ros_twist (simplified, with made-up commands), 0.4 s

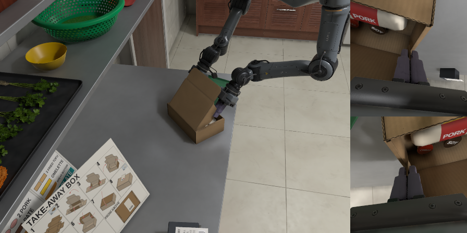R 435 -142 124, 67 9 -74, -7 100 6, 6. L 403 80 123, 67 9 -74, -20 98 -6, 6. Base. Camera 995 1079 1155, -27 -69 -67, -91 41 -5

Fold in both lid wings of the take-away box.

right_twist: {linear: {x: 0.000, y: 0.000, z: 0.000}, angular: {x: 0.00, y: 0.00, z: 0.00}}
right_gripper: {position: 0.000}
left_twist: {linear: {x: 0.001, y: 0.001, z: 0.001}, angular: {x: 0.00, y: 0.00, z: 0.00}}
left_gripper: {position: 0.030}
cmd_vel: {linear: {x: 0.000, y: 0.000}, angular: {z: 0.000}}
